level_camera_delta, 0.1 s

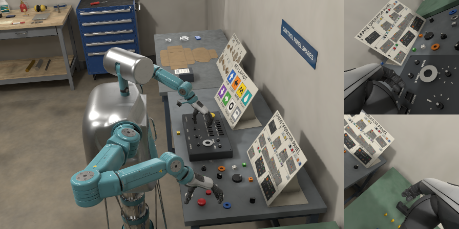R 53 985 988, 0 100 0, 100 0 6, 96, tips 15 -12 123, 21 106 124, 4 106 125. L 101 1172 1779, 0 100 0, -90 0 44, 64, tips 15 -7 124, 24 -86 125, 7 -86 125. Base. Camera 1304, -3 53 85, 100 6 0

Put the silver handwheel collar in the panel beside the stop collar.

R500500500t500500500i500500500m500500500 L511512451500500500499t500500500i500500500m500500500 B500500500
